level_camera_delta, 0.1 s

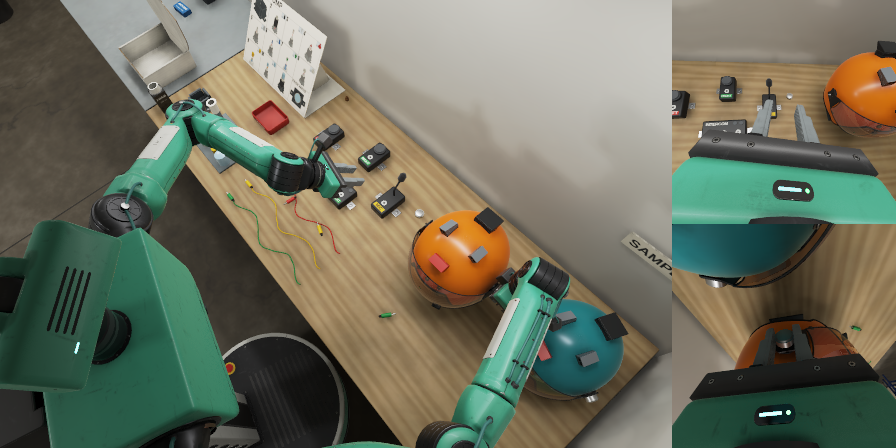R 272 1044 320, -16 97 19, -77 0 -63, 25. L -62 906 593, 68 65 34, 45 0 -90, 33. Base. Camera 1205, -11 89 45, 99 12 0

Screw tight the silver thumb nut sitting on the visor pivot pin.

R502502497499501499495 L500499499500500500500 B500500500
